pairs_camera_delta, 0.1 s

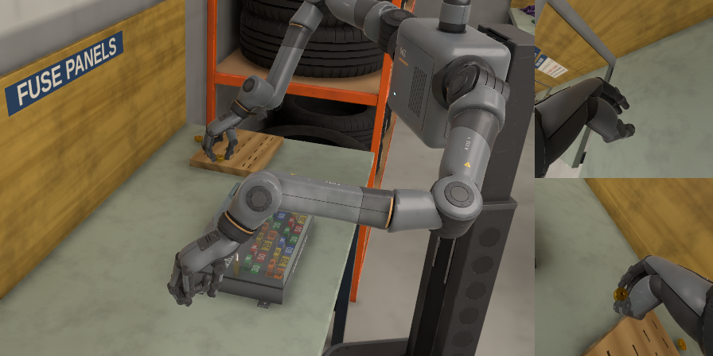R -140 -66 1816, -6 89 46, -97 7 -25, 22, tips 17 26 123, 25 67 124, 6 63 124, -13 41 59. L -123 206 1112, -4 89 45, 94 -12 32, 30, tips 17 -24 124, 26 -70 125, 6 -70 124, -13 -40 67. Base. Camera 872, 5 -88 -46

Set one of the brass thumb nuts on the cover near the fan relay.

R: position x=+6 y=-26 z=-45 rotation rx=+0.4 ry=-6.9 rz=-3.7 grip=-15 thumb thumb_x=+1 thumb_y=+12 thumb_z=-3 index index_x=+0 index_y=-4 index_z=-1 middle middle_x=+0 middle_y=-5 middle_z=-2 ring ring_x=+0 ring_y=+0 ring_z=-1 | L: position x=+0 y=+1 z=+0 grip=+1 thumb thumb_x=+0 thumb_y=+0 thumb_z=+0 index index_x=+0 index_y=+0 index_z=+0 middle middle_x=+0 middle_y=+0 middle_z=+0 ring ring_x=+0 ring_y=+0 ring_z=+0 | base forward=+0 left=+0 turn_left=+0.0
